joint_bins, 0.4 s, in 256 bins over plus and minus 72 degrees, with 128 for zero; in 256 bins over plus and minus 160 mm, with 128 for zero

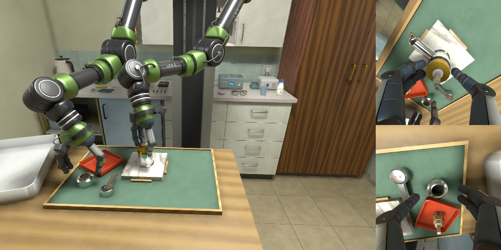R joints 17 28 57 35 -96 74, 609 -323 950, 0 -6 -100, 0 -100 6, 74, tips 0 -46 145, 12 45 147, -12 45 147. L joints -46 30 58 -35 -85 -94, 519 -155 979, -6 -6 -100, 78 62 -8, 50, tips 0 34 146, 12 -33 147, -12 -32 146. Torso joints 816. Base. Camera 1117 4 1343, -90 -2 -43, -3 100 2

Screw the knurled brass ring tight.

128 128 128 128 128 128 151 128 128 128 128 128 128 128 128 128 131 144 100 148 99 201 100 128 128 128 128 128 128 128 128 128 128 128 128 128
